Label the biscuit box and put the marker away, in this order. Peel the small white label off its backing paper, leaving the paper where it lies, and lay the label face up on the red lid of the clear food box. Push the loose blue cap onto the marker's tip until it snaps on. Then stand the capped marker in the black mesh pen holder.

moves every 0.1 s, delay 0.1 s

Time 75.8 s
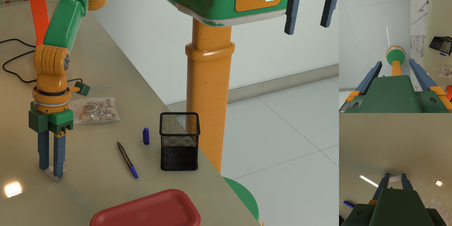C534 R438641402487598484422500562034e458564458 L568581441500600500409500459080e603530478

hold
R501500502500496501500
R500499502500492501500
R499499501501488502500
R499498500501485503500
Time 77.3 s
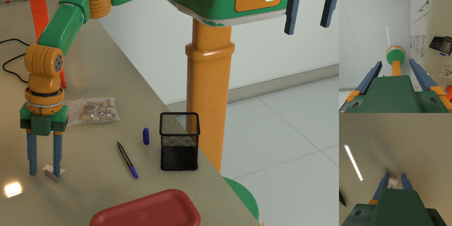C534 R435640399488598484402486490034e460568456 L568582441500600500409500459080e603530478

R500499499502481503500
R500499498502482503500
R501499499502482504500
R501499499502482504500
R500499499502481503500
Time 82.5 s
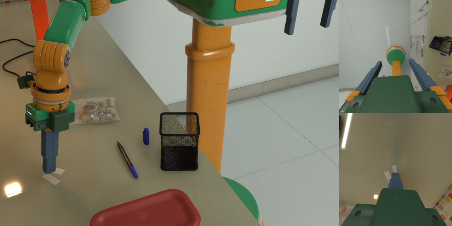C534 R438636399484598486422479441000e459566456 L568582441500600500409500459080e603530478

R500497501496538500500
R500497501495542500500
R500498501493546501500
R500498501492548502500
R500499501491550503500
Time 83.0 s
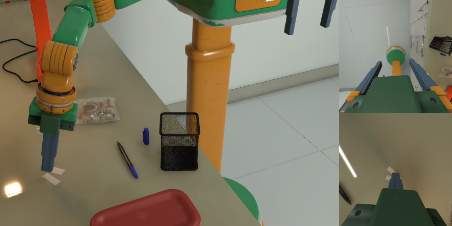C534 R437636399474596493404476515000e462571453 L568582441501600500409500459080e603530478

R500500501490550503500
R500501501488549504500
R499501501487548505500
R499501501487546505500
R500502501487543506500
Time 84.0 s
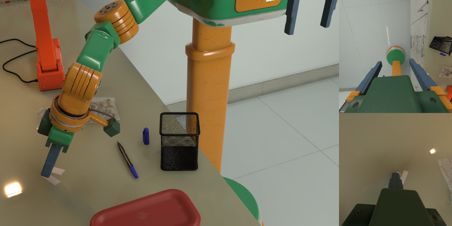C534 R436639399457590507511498599000e473578445 L568582441500600500409500459080e603530478

hold
hold
hold
R501500502
R501502502
R501502502
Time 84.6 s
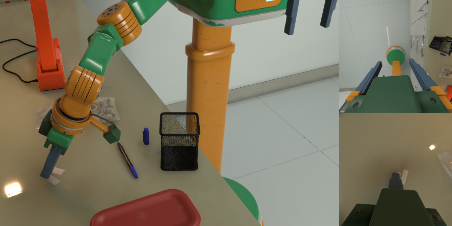C534 R436639398457590507516499599000e474578444 L568582441500600500409500459080e603530478

hold
hold
hold
R502500503
R502502504
R502502504
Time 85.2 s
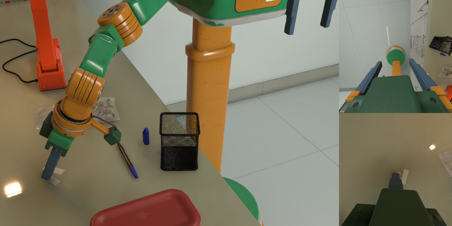C534 R437640399457590507515499599000e474579444 L568582441500600500409500459080e603530478

R501501503
R501501502
hold
R501500502
R501500502
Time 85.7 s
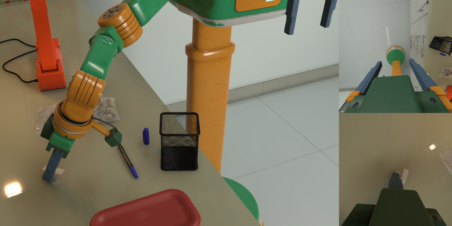C534 R437641399457590507516499599000e474579444 L568582441500600500409500459080e603530478

R501501502
R501499502
hold
hold
hold
hold
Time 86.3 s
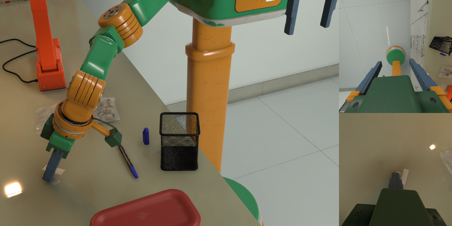C534 R437641399457590507515499599000e474579444 L568582441500600500409500459080e603530478

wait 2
R504500501
R507501499
R509501497499499500500
R509502497499498499500
R511502496500495497500
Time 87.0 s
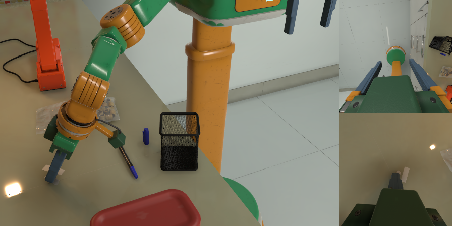C534 R439641398456590507515500599000e475580443 L568581441500600500409500459080e603530478

R515502493500491496500
R518502491500488495500
R519502490500487494500
R520502490500487494500
R520502490499487495500
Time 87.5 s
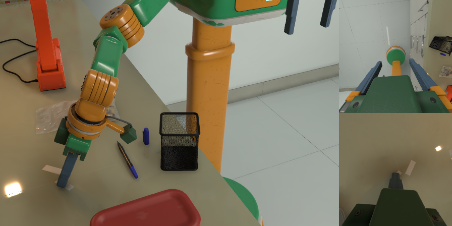C534 R447641393462593499497499600000e475580444 L568582441500600500409500459080e603530478

R517502492499489496500
R513502494500491496500
hold
R503502499
hold
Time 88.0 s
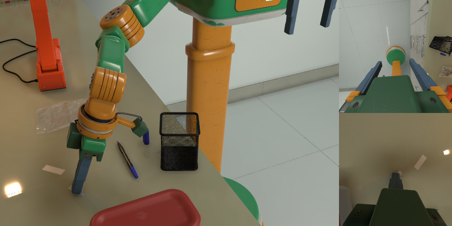C534 R453642390468594494482500598000e475580444 L568582441500600500409500459080e603530478

hold
R503502500499498499500
R507502498500495498500
R512502496501491498500
R518502495501487497500
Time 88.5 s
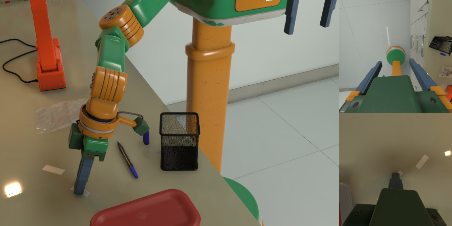C534 R455642389470595492475500597000e475581444 L568581441501600500409500459080e603530478

R521502494501484497500
R522502493502483496500
R522502493502483496500
R523502494502483495500
R523502495502483495500
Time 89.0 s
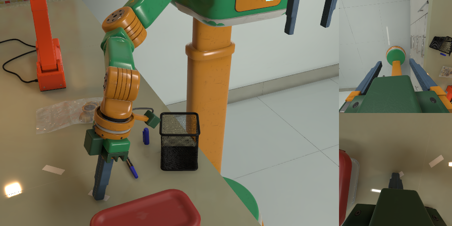C534 R466642385479597488448499585000e476581443 L568581441500600500409500459080e603530478

R523502495502482496500
R523502496502483496500
R523501497502484496500
R522501498502485497500
R522501500501486498500
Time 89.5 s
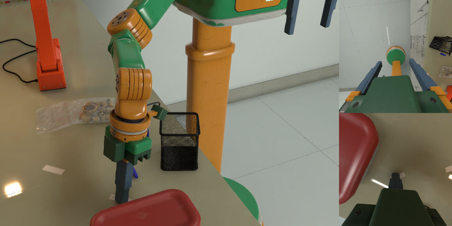C534 R477642383488598487425500566000e479582441 L568582441500600500409500459080e603530478

R523501501501486498500
R523502502502486498500
R523502503502486498500
R523502503502486499500
R522502503502487498500
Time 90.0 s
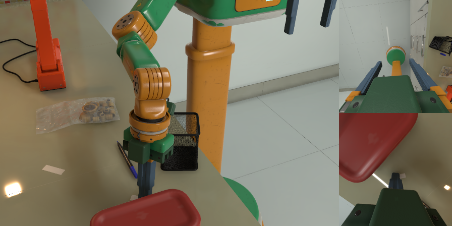C534 R488642383494599487410500544000e482583440 L568581441501600500409500459080e603530478

R518502502502489498500
R512502502501493499500
hold
R502502501500499499500
hold
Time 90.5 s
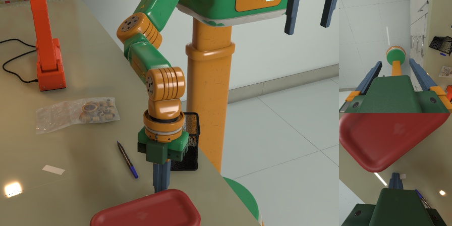C534 R494642383496599489406501534000e484583440 L568581441500600500409500459080e603530478

hold
hold
R500497501
R498494501500502500500
R497492502500510500500
R496492503500520499500
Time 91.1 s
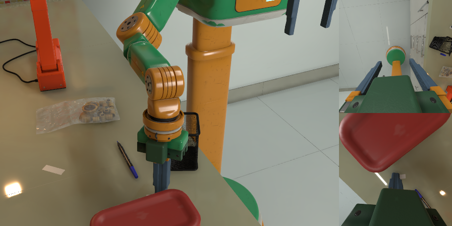C534 R493641383497599489407501536000e483582439 L568582440500600500409500459080e603530478

R496495504501529499500
R495498504501535499500
R495500504501539500500
R495501504500541500500
R495502504499540501500
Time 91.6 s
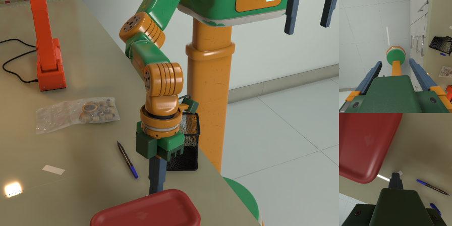C534 R491640384492600494443500582000e487582438 L568582441500600500409500459080e603530478

R495502504499538501500
R495503504499532502500
R497503504499525502500
R499502503499514501500
R500500502
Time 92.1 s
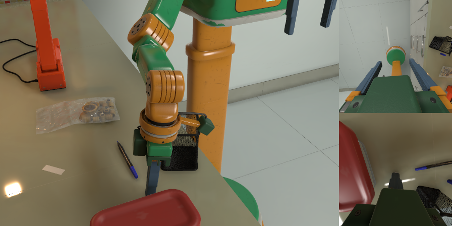C534 R488641385488599500497500600000e490582437 L568582441500600500409500459080e603530478

hold
R500499502500500500500
hold
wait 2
R501500502
R501501503
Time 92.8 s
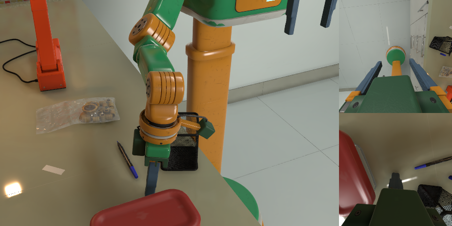C534 R488641385488599500498500600000e490582437 L568582441500600500409500459080e603530478

hold
R500500502
R500501502
hold
R501501502
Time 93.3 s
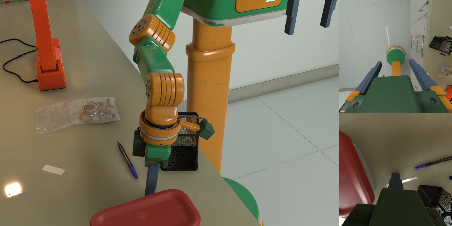C534 R488642385488599500498500600000e490582437 L568582441500600500409500459080e603530478

R501499502
hold
hold
hold
hold
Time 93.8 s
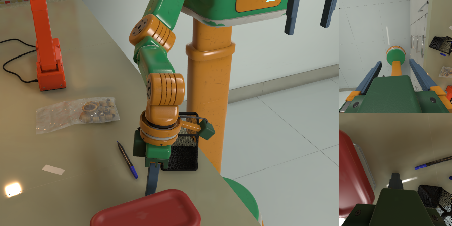C534 R489642385488599500498500600000e490582437 L568582441500600500409500459080e603530478

hold
R502500502
R506501502
R509501501500499500500
R509501501500496500500
R509501501500491500500
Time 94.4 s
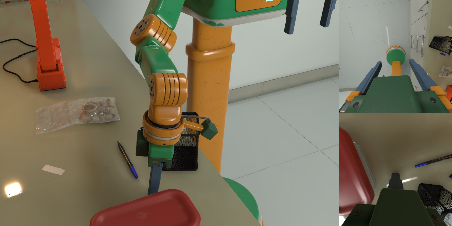C534 R491642385488599499497500600000e492583436 L568581441500600500409500459080e603530478

R511502502500486500500
R515502502500483500500
R518502501500482500500
R520502501500482500500
R519501502500481499500
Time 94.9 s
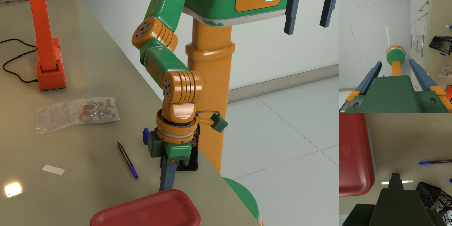C534 R497642385487599496470500596000e492585437 L568582441501600500409500459080e603530478

R519501503500481499500
R520501503500482499500
R520501503500483500500
R520501503501483500500
R517501503501486499500
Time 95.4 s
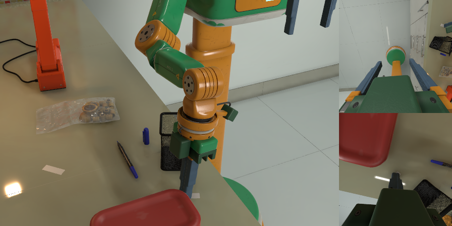C534 R507642386489599492441500581000e494586437 L568582441500600500409500459080e603530478

R513501503500489499500
R508501502500493499500
hold
R502501501
hold
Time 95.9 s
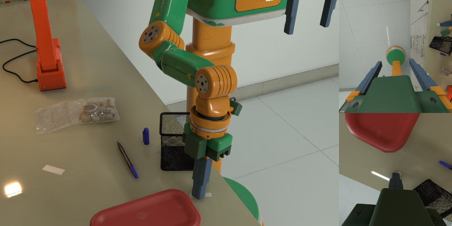C534 R511642386491599492430500571000e495586437 L568581441501600500409500459080e603530478

hold
hold
R501501501499499500500
R504501502499496500500
R508501503500492500500
R511501504500489500500
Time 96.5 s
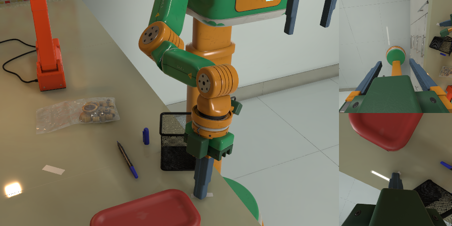C534 R513642387492599491426500567000e495587437 L568581441501600500409500459080e603530478

R513501504500487500500
R513501504500486500500
R513501504500486500500
R514501504500486500500
R514501505500486500500
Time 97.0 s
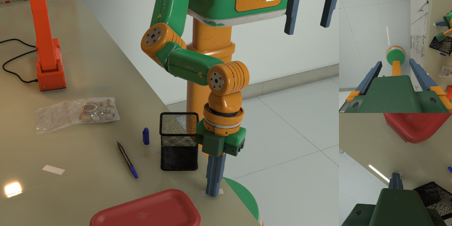C534 R519642388494599489412500547000e496587438 L568582441500600500409500459080e603530478

R513501505500486500500
R511501504500488499500
R509501503500491499500
R506501502500495500500
R504501501500498500500
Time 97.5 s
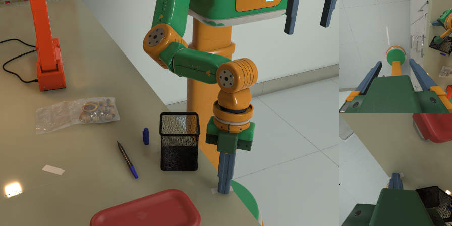C534 R524642390496599488404500529000e497588438 L568581441500600500409500459080e603530478

hold
hold
R500501501
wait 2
R501500501
R503500502
R504501503
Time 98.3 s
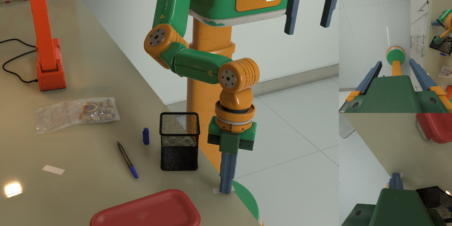C534 R525642390497599488404500529000e498588438 L568582441500600500409500459080e603530478

R504501503
R504500503
hold
hold
hold
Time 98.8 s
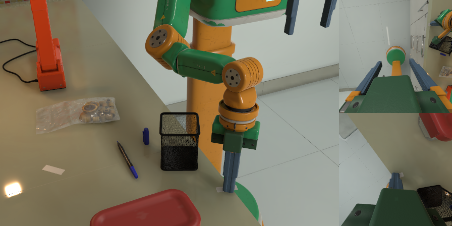C534 R526642390496599488404500529000e498588438 L568582441500600500409500459080e603530478

hold
R500497501
R500494502500502500515
R502492502499510502500
R504492503498521504528
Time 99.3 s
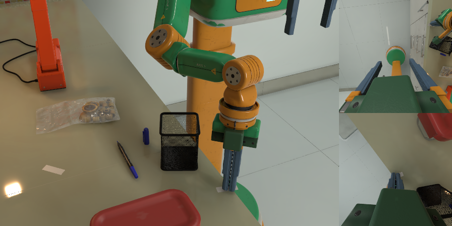C534 R527641390495599488406499534015e499588437 L568582441501600500409500459080e603530478

R506494505496531506500
R507497505495538508500
R507500505493541508500
R507501505490540508500
R506502505490534507500
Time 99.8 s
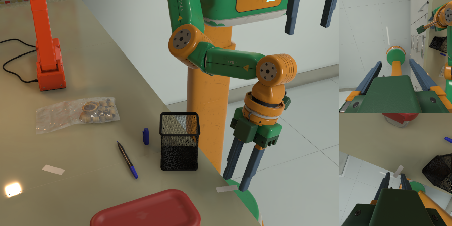C534 R530640392472596489448495585029e513587437 L568582441501600500409500459080e603530478

R504503504491526505500
R502502503494515503500
hold
hold
hold
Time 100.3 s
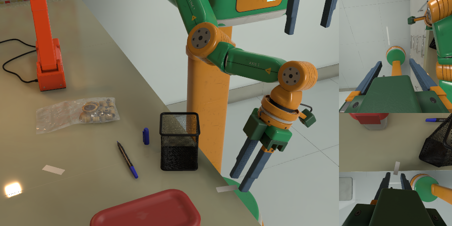C534 R531641393464593489471500596029e519587438 L568582441500600500409500459080e603530478

R500500502500500500500
hold
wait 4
R499499501
hold
R499500501
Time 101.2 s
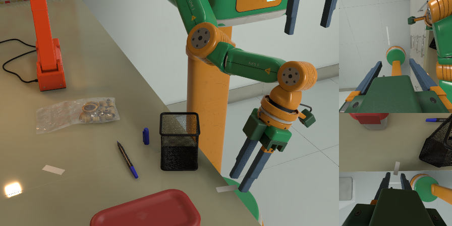C534 R531641393464593489471500596029e519587438 L568582441500600500409500459080e603530478

hold
hold
R500499502500500500496
R501501502
R503503503
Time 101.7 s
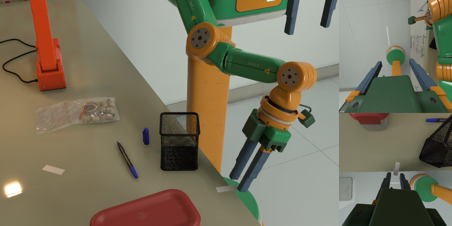C534 R531641393464593489471500596025e519587438 L568582441500600500409500459080e603530478

R503504503
R502504503
R501504502
R501504502
R500504502
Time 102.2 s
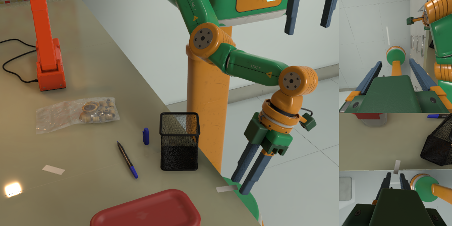C534 R532644393464593489471500596025e520587438 L568582441500600500409500459080e603530478

hold
hold
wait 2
R499500501
R498500501
R498500501
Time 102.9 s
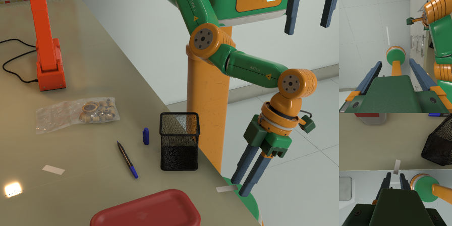C534 R531645393464593489471500596025e520587439 L568582441500600500409500459080e603530478

R498500501
hold
R499499502
hold
hold
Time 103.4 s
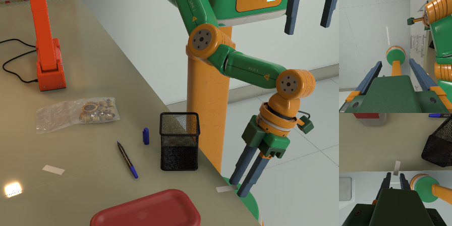C534 R531645393464593489471500596025e519587438 L568582441500600500409500459080e603530478

hold
R500500502500501500495
hold
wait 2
R500499501499500500495
hold
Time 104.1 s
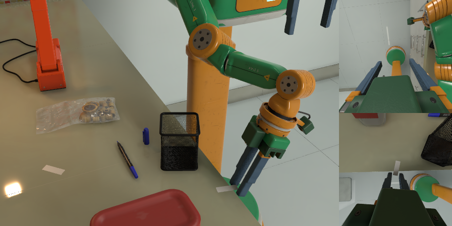C534 R531645393464593490472500596015e520587439 L568582441500600500409500459080e603530478

hold
R499499502500499500497
hold
R500500502500500500500
hold
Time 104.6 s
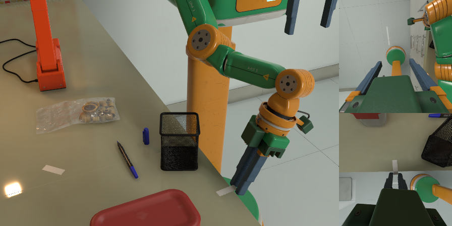C534 R531645393464593489471500596014e519588439 L568582441500600500409500459080e603530478

hold
R500499502
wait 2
R500494502
R500489502
R499487502
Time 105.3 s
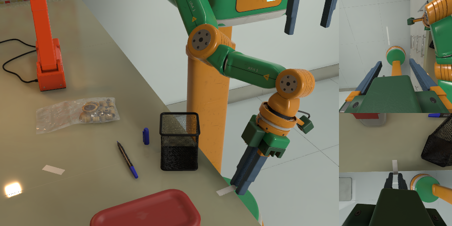C534 R531643393464593489471500596014e519587438 L568582441500600500409500459080e603530478

R497488501
R493489499
R489490497
R487491496
R488492496
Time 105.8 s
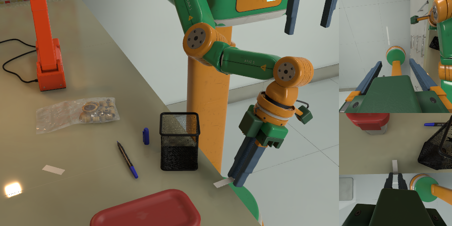C534 R528638392465593489471500596014e515586437 L568582441500600500409500459080e603530478

R492495498
hold
hold
R501500502
hold
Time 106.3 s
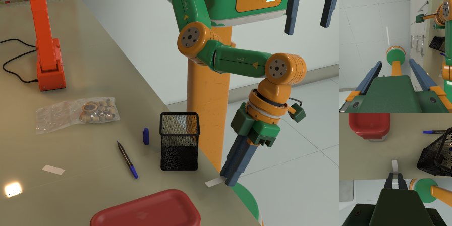C534 R525636390465593489471500596014e514586436 L568582441500600500409500459080e603530478

hold
R499494501500497500500
R498489500501493500500
R496483498501489500500
R495478497501485500500e486492495
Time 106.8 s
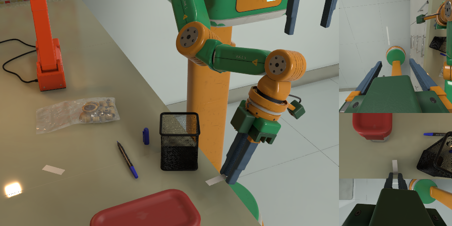C534 R524633390466593487464500593014e512585436 L568582441500600500409500459080e603530478

R494475496501483500500e484490494
R493476496502482500500e484488494
R491479494502482500500
R489483492502482500500
R489488492502482500500
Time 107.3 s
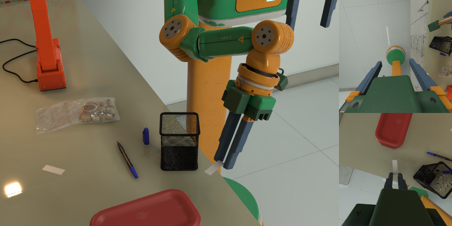C534 R521622386472594479437499577014e503580433 L568582441500600500409500459080e603530478

R488491492501482500500
R487494490501482500500
R486497489501482500500
R485499489501482500500
R485499489501482500500
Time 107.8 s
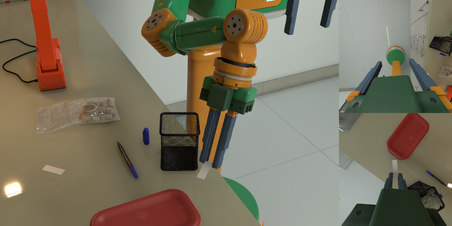C534 R514618380482595474415498552014e494578434 L568582441500600500409500459080e603530478

R484499488501482500500
R484500488501482500500
R484500488501481500500
R484500489501481500500
R484500489501482500500
